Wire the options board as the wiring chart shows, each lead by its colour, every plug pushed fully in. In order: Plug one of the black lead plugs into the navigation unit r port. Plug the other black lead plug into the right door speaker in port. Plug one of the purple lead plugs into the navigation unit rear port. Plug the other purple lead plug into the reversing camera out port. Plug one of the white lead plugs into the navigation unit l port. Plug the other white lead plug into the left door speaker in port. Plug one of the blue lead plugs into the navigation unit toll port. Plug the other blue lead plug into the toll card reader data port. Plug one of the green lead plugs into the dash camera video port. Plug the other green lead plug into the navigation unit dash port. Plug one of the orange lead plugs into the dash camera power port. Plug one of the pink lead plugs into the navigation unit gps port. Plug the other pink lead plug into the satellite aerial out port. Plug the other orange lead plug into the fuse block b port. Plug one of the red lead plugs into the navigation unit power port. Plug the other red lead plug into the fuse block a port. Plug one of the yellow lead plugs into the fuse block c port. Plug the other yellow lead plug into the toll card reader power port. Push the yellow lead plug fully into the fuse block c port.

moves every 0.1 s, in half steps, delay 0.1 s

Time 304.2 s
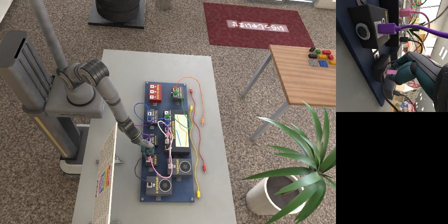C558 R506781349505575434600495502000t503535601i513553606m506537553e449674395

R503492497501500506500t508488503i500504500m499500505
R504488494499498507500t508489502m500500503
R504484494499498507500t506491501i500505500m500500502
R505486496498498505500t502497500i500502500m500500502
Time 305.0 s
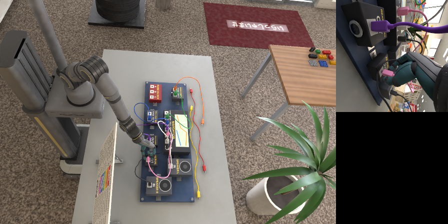C558 R507778348502575434600500503013t513521604i513557605m505536562e448672397

Ri500496500
Rt500504500i500495500
Rt499504500i500495500
Ri500495500
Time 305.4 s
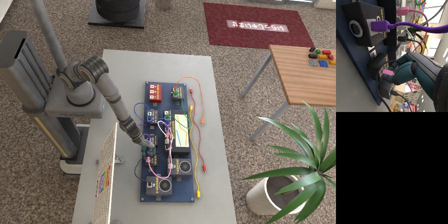C558 R507778348502575434600500503006t513526604i513553605m505536562e448672397

Rt500501500i500498500
Rt501512497i502488496m500500499
Rt502522492i504478491m500500497
Rt503528488i505473487
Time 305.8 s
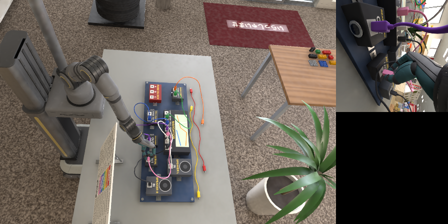C558 R507778348502575434600500503003t513528605i513550605m505536562e448672397

Rm500500497
Rm500500497
Ri505473486
Rm500500497
hold
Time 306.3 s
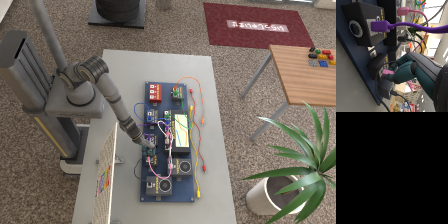C558 R507778348502575434600500503002t512529605i513549606m505537557e448672397

hold
R500504500t505532483i507469482m500500498
R498508501t505533482i507468481m500500498
R496512502t505533482i507467480
R494516501m500501498
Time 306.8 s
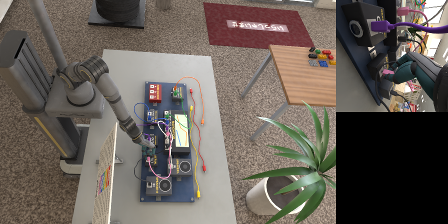C558 R507778348502575434600500503001t512529604i513549605m505537555e448672397

R494518501
R491522500
R493522499
R493522499
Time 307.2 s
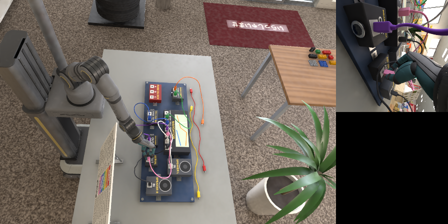C558 R506779348503575434600499504001t510530604i513550606m505538553e449673397

hold
hold
R494518496
hold
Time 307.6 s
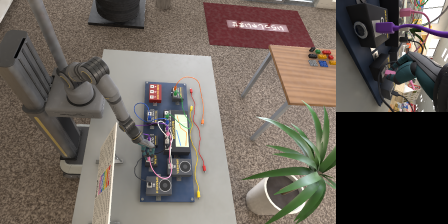C558 R506780348503575433600499504000t507531603i513551606m505538553e449673396

hold
R493514499
R494512501
R491512500
R489514500
R492516501
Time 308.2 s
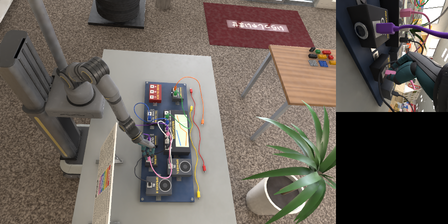C558 R506780349503575434600499504000t507532603i513551606m505538553e449673396

R495516502
R497516499
R500516496
R497514493
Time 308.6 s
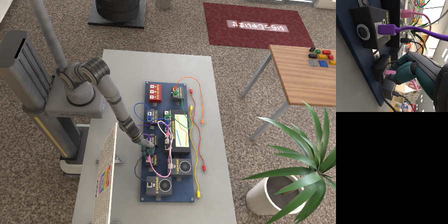C558 R506780349503575434600499504000t507532603i513551606m505538553e450674396

R494514492
R490516493
R489516496
hold
